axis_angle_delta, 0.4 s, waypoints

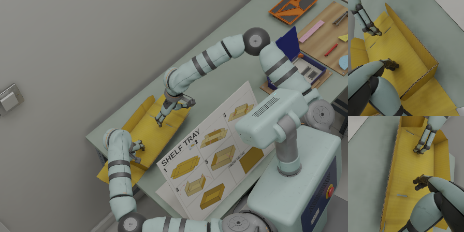R 556 -86 904, -20 -38 -91, 51 75 -42, 81, tips 13 -31 89, 18 110 90, 4 105 95. L 585 148 873, -6 33 -94, -19 92 33, 81, tips 13 31 89, 18 -110 90, 5 -114 89. Base. Camera -54 661 2340, 36 -43 -83, -82 -57 -6

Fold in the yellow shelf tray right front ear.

right position: -3.8 -5.5 3.5; rotation: 0.27 0.23 0.94 10.1; thumb: 0.0 0.0 0.0; index: 0.0 0.0 0.1; middle: 0.0 0.5 -0.4
left position: -0.1 0.2 -0.7; rotation: 0.93 0.35 -0.03 2.6; thumb: 0.0 0.0 0.0; index: -0.1 0.0 0.0; middle: -0.1 0.9 0.6
base: 0.0 0.0 0.0
